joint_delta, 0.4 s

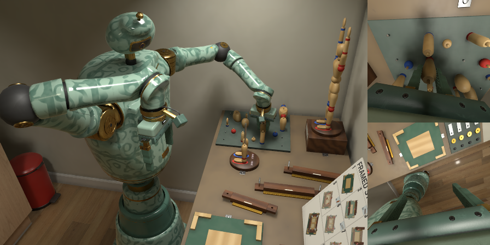R joints 6 127 26 131 164 -99 77, 299 -289 407, 0 0 -100, -1 -100 0, 110. L joints 88 60 -111 91 -129 81 97, 467 426 61, 2 20 -98, -99 12 0, 30. Torso joints 355. Base. Camera 665 -896 953, -36 76 -54, 92 38 -7

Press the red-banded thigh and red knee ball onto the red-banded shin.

R501500500501500500501500 L536539498562484544498490 B500500500
